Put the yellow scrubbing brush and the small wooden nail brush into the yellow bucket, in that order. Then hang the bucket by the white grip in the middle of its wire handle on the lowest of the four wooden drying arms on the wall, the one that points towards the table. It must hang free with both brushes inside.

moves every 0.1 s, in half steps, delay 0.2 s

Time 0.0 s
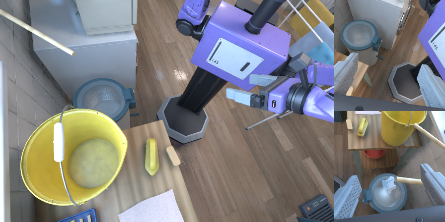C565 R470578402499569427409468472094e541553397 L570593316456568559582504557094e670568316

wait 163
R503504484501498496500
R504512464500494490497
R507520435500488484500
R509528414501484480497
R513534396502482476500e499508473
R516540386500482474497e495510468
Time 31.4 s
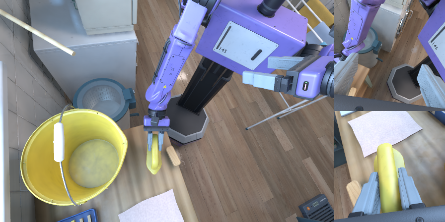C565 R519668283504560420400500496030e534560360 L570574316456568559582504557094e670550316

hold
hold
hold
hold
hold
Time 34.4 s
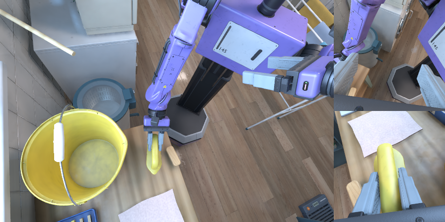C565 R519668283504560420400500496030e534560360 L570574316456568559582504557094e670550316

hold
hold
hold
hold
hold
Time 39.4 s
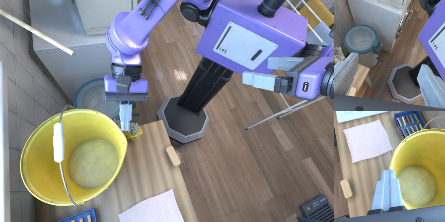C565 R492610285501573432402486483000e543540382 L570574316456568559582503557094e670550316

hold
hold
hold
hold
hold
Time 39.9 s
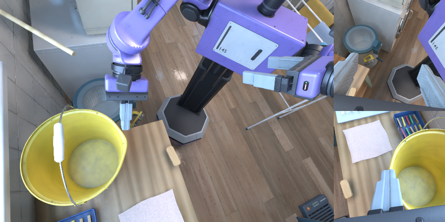C565 R492610286501573432402486483000e543540382 L570574316456568559582504557094e670550316

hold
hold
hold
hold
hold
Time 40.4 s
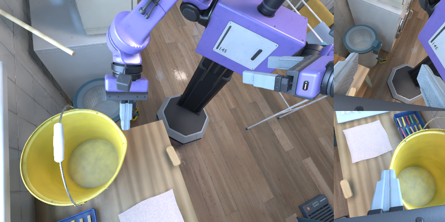C565 R492610286501573432402486483000e543540382 L570574316456568559582504557094e670550316

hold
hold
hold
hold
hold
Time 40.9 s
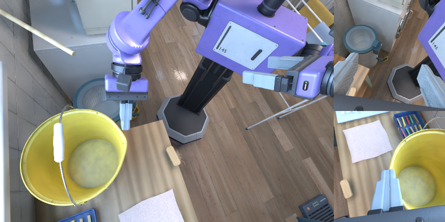C565 R492610286501573432402486483000e543540382 L570574316456568559582504557094e670550316

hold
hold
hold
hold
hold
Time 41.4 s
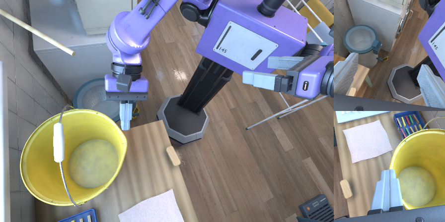C565 R492610286501573432402486483000e543540382 L570574316456568559582504557094e670550316

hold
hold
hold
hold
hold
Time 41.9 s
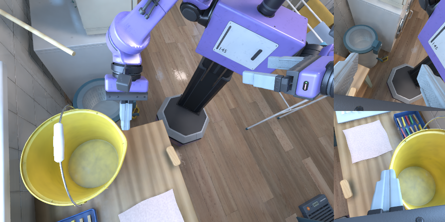C565 R492610286501573432402486483000e543540382 L570574316456568559582504557094e670550316

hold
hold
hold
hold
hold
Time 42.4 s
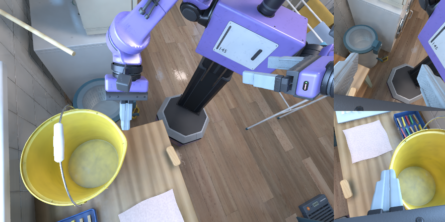C565 R492610286501573432402486483000e543540382 L570574316456568559582504557094e670550316

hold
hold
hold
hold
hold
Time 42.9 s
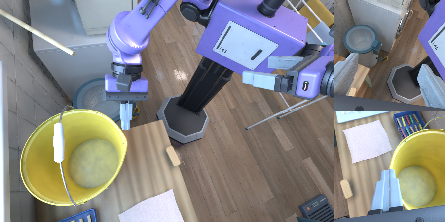C565 R492610286501573432402486483000e543540382 L570574316456568559582504557094e670550316

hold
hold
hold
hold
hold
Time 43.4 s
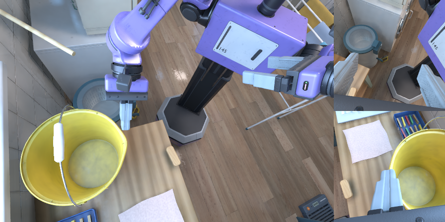C565 R492610286501573432402486483000e543540382 L570574316456568559582504557094e670550316

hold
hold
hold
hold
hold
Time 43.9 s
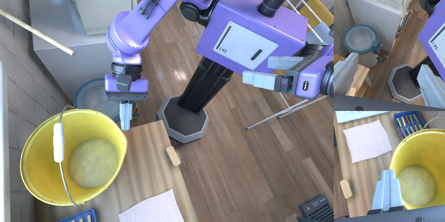C565 R492610286501573432402486483000e543540382 L570574316456568559582504557094e670550316

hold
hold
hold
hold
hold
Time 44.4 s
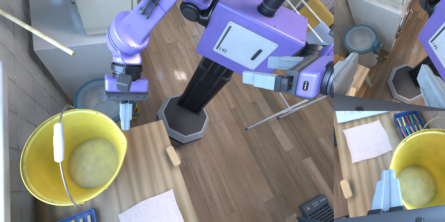C565 R492610286501573432402486483000e543540382 L570574316456568559582504557094e670550316

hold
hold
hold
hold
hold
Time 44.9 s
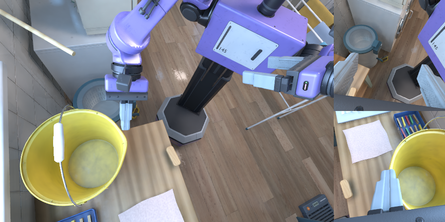C565 R492610286501573432402486483000e543540382 L570574316456568559582504557094e670550316

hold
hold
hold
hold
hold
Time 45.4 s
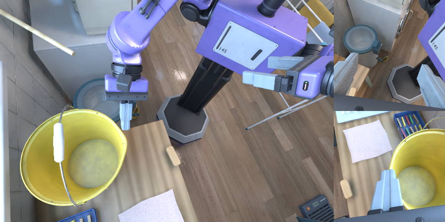C565 R492610286501573432402486483000e543540382 L570574316456568559582504557094e670550316

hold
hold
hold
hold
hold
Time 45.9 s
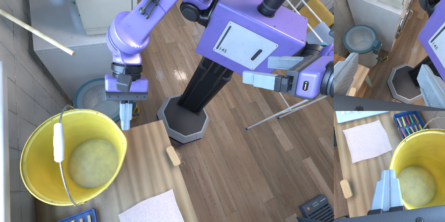C565 R492610286501573432402486483000e543540382 L570574316456568559582504557094e670550316

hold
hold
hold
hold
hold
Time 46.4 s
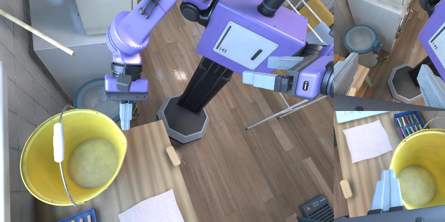C565 R492610286501573432402486483000e543540382 L570574316456568559582504557094e670550316

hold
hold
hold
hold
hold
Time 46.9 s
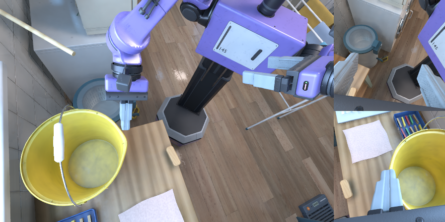C565 R492610286501573432402486483000e543540382 L570574316456568559582504557094e670550316

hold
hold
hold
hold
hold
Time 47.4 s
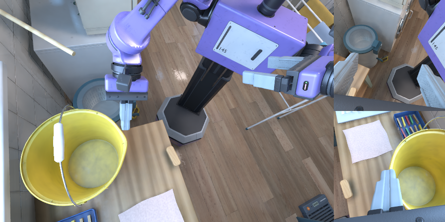C565 R492610286501573432402486483000e543540382 L570574316456568559582504557094e670550316

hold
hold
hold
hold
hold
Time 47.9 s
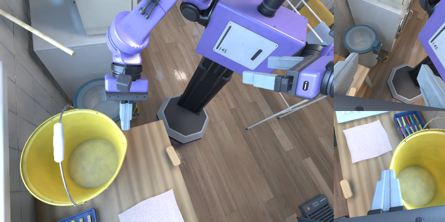C565 R492610286501573432402486483000e543540382 L570574316456568559582504557094e670550316

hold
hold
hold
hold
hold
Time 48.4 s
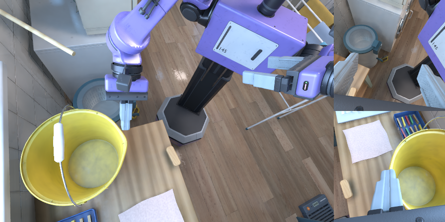C565 R492610286501573432402486483000e543540382 L570574316456568559582504557094e670550316

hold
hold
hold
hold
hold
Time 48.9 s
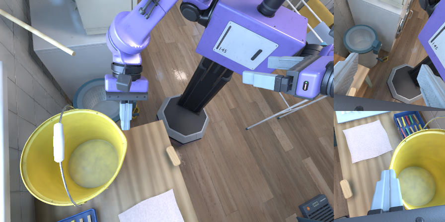C565 R492610286501573432402486483000e543540382 L570574316456568559582504557094e670550316

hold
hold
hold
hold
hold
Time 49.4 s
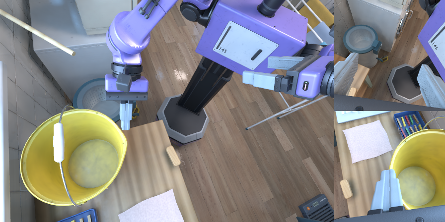C565 R492610286501573432402486483000e543540382 L570574316456568559582504557094e670550316

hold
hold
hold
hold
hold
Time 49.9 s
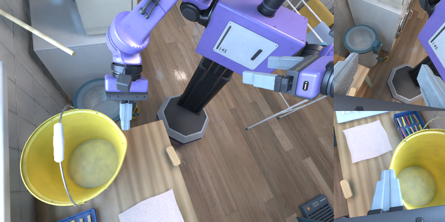C565 R492610286501573432402486483000e543540382 L570574316456568559582504557094e670550316

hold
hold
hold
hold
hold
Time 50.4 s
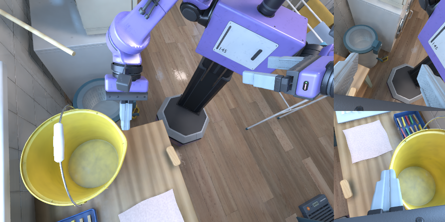C565 R492610286501573432402486483000e543540382 L570574316456568559582504557094e670550316

hold
hold
hold
hold
hold
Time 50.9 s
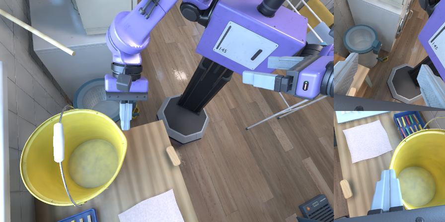C565 R492610286501573432402486483000e543540382 L570574316456568559582504557094e670550316

hold
hold
hold
hold
hold
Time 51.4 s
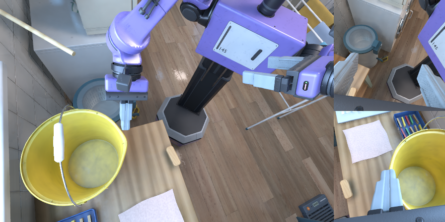C565 R492610286501573432402486483000e543540382 L570574316456568559582504557094e670550316

hold
hold
hold
hold
hold
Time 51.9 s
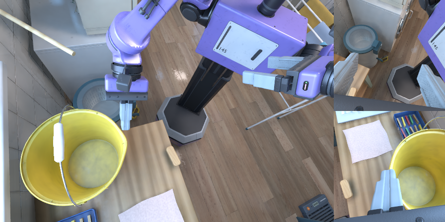C565 R492610286501573432402486483000e543540382 L570574316456568559582504557094e670550316

hold
hold
hold
hold
hold
